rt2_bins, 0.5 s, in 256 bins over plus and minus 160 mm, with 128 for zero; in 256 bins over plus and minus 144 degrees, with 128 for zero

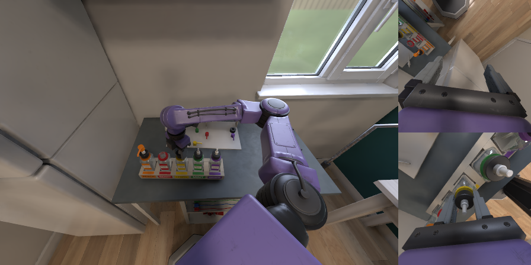R 440 -196 156, 0 0 -100, -98 -21 0, 38. L 379 250 534, 0 0 -100, 0 100 0, 94. Base. Head -38 46. Camera 113 -49 652, 55 -43 -72, -61 -79 0

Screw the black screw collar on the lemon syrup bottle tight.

0 128 128 128 128 128 74 165 128 128 128 128 128 128 0 128 128 128 128 128
